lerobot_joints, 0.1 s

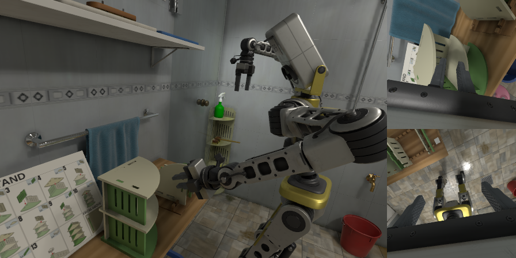R joints 147 24 -110 95 -39 94 -117, 348 -78 520, 0 0 -100, 0 -100 0, 110. L joints 73 134 -115 131 68 7 -73, 277 464 240, 88 -1 -47, -46 -21 -86, 21. Torso joints 448. Base. Camera -108 928 602, 57 -77 -28, -79 -61 8
{"right_j1.pos": 146.8, "right_j2.pos": 24.3, "right_j3.pos": -109.6, "right_j4.pos": 95.0, "right_j5.pos": -39.3, "right_j6.pos": 94.2, "right_j7.pos": -116.7, "right_grip.pos": 100, "left_j1.pos": 73.4, "left_j2.pos": 134.0, "left_j3.pos": -115.2, "left_j4.pos": 131.4, "left_j5.pos": 68.4, "left_j6.pos": 7.1, "left_j7.pos": -73.2, "left_grip.pos": 19, "t1.pos": 448.4, "forward.pos": 0.0, "left.pos": 0.0, "turn_left.pos": 0.0}

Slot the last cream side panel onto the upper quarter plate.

{"right_j1.pos": 146.8, "right_j2.pos": 24.2, "right_j3.pos": -109.6, "right_j4.pos": 94.7, "right_j5.pos": -39.2, "right_j6.pos": 94.4, "right_j7.pos": -116.8, "right_grip.pos": 100, "left_j1.pos": 73.4, "left_j2.pos": 127.6, "left_j3.pos": -103.0, "left_j4.pos": 134.3, "left_j5.pos": 74.0, "left_j6.pos": -13.7, "left_j7.pos": -61.2, "left_grip.pos": 19, "t1.pos": 447.7, "forward.pos": 0.0, "left.pos": 0.0, "turn_left.pos": 0.0}
